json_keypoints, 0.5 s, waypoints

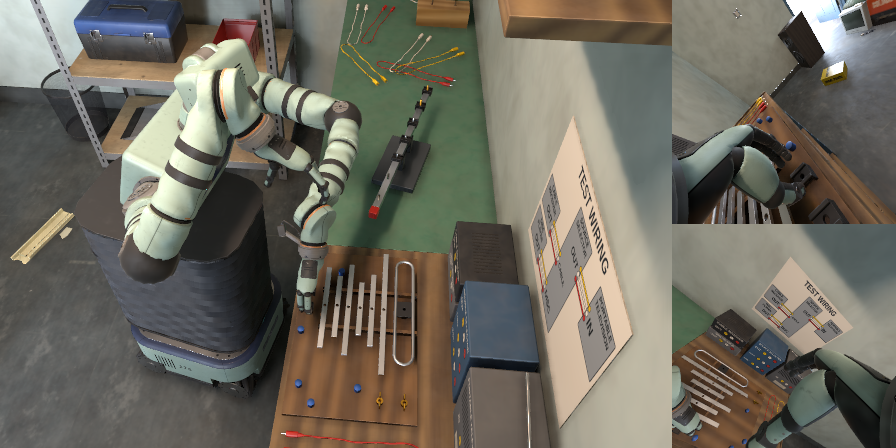R 483 -266 455, 0 0 -100, 100 0 0, 81, tips 13 -10 103, 18 89 104, 3 90 105. L 467 -223 50, 0 0 -100, -21 98 0, 30, tips 12 -18 104, 18 -61 105, 3 -61 105. Base. Camera 750 -877 1134, -20 62 -76, 95 30 -1
{"right": {"points": [483.0, -266.3, 574.7, 432.3, -265.8, 454.8, 532.9, -266.0, 454.5], "thumb": [12.6, -10.4, 103.3], "index": [17.8, 89.0, 104.3], "middle": [3.4, 89.6, 105.3]}, "left": {"points": [467.7, -223.1, 169.6, 462.2, -198.4, 49.6, 472.6, -247.6, 49.5], "thumb": [12.3, -18.1, 104.1], "index": [17.6, -60.8, 105.4], "middle": [3.4, -61.1, 105.4]}, "base": [0.0, 0.0, 0.000]}

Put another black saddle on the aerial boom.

{"right": {"points": [483.2, -265.9, 574.6, 432.6, -265.6, 454.8, 533.2, -265.8, 454.5], "thumb": [12.6, -10.3, 103.3]}, "left": {"points": [466.1, -223.6, 149.2, 460.5, -198.8, 29.2, 470.9, -248.3, 29.2], "thumb": [12.5, -18.1, 104.4], "index": [17.6, -60.9, 105.4], "middle": [3.5, -60.6, 105.4]}, "base": [0.0, 0.1, 0.000]}
